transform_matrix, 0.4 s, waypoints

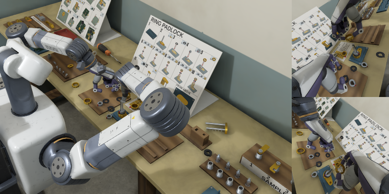R 437 -14 111, -7 14 -99, 84 54 1, 17, tips 18 24 107, 17 68 108, 6 45 63, -10 42 56, -22 42 51. L 424 108 63, -9 -13 -99, -82 58 0, 22, tips 17 -21 106, 17 -73 108, 6 -43 74, -9 -40 66, -21 -39 59. Base. Camera -173 -817 952, 51 57 -64, 76 -65 1
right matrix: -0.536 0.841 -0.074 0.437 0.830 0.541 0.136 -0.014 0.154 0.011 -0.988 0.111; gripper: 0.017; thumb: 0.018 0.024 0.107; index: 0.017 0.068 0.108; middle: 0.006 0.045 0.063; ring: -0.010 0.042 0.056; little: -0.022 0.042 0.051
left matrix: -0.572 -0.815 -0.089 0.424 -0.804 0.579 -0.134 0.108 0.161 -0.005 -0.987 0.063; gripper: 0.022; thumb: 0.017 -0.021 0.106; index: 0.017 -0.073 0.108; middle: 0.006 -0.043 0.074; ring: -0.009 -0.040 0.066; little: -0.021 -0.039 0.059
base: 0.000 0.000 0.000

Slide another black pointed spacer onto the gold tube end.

right matrix: -0.449 0.891 -0.071 0.421 0.879 0.455 0.143 -0.001 0.160 0.002 -0.987 0.082; gripper: 0.002; thumb: 0.017 0.026 0.106; index: 0.018 0.063 0.106; middle: 0.006 0.045 0.064; little: -0.021 0.041 0.052
left matrix: -0.570 -0.817 -0.090 0.424 -0.806 0.577 -0.131 0.120 0.159 -0.002 -0.987 0.024
